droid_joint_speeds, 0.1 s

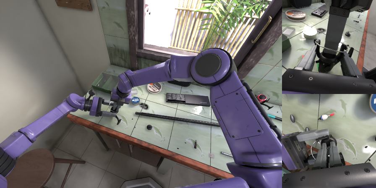R joints 111 1 43 78 138 44 33, 529 66 74, -1 39 -92, -10 -92 -39, 10. L joints 54 43 106 76 120 70 -111, 529 80 55, -9 -92 -39, -100 8 4, 62. Torso joints 706. Base. Head -9 50. Camera 125 -12 657, 63 -10 -77, -15 -99 0

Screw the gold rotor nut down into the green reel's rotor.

[-0.02, 0.08, 0.07, 0.05, -0.14, -0.04, 2.08, 0.90, 0.01, 0.00, 0.00, 0.00, 0.00, 0.00, 0.01, 0.45, -0.003, 0.000, 0.000, 0.00, 0.00, 0.00]
